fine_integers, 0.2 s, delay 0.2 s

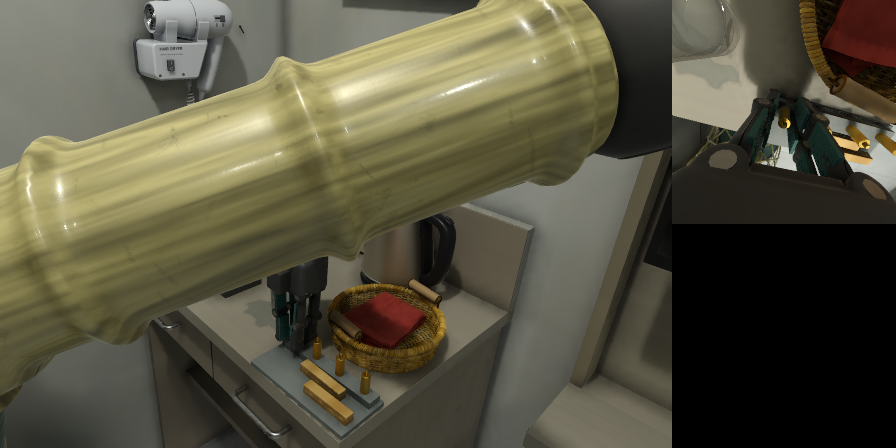R 576 -46 43, -1 0 -100, 11 -99 0, 22. Base. Camera 202 -564 528, 59 69 -42, 77 -63 5
57596,-4569,4347,31325,1688,-95,2234,0,0,0

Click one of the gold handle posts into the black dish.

57516,-4626,4326,31330,1684,-84,36,-13,0,0
